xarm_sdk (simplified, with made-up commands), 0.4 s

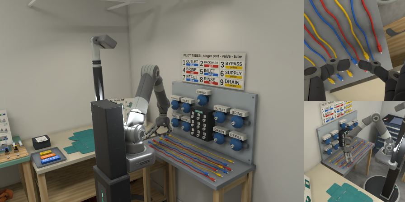R 495 293 87, 3 15 -99, -87 49 5, 17, tips 0 -21 158, 30 122 159, 0 19 160, -30 122 159. Base. Camera -611 -1155 810, 56 80 -23, 81 -58 -4
arm.set_servo_cartesian([495.3, 293.2, 86.9, 177.3, 8.4, -119.7])
arm.set_gripper_position(94)
arm.move_thumb(0.0, -21.2, 157.8)
arm.move_index(30.3, 122.5, 159.0)
arm.move_middle(0.0, 18.9, 160.2)
arm.move_ring(-30.3, 122.5, 159.0)
base.move(0.0, 0.0, 0.0)

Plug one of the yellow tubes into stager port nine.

arm.set_servo_cartesian([480.5, 318.5, 60.2, 177.2, 5.4, -106.4])
arm.set_gripper_position(91)
arm.move_thumb(0.0, -21.1, 157.8)
arm.move_index(30.3, 125.1, 156.5)
arm.move_middle(0.0, 18.7, 160.4)
arm.move_ring(-30.3, 125.1, 156.5)
base.move(0.1, 0.0, 0.0)
